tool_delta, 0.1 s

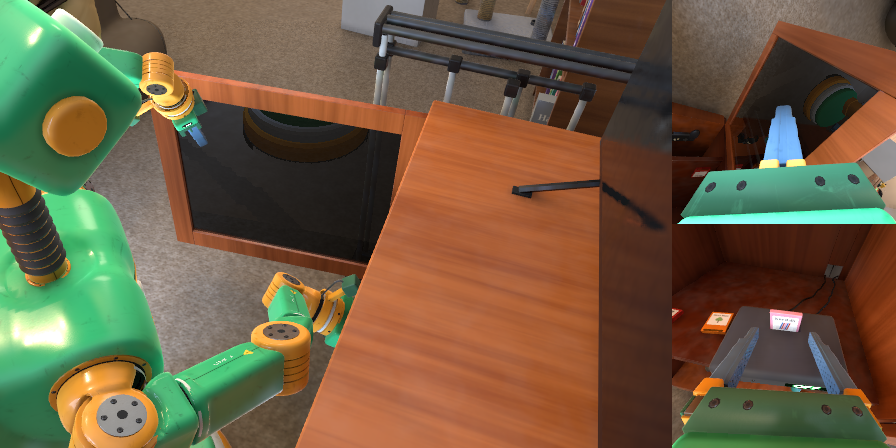R 160 807 521, 89 44 -14, -16 1 -99, 74. L -227 682 908, 12 88 46, -47 -36 81, 0. Camera 1183, 4 70 71, 100 -5 0

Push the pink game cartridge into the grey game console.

R488500463510509496500 L500500500500500500501
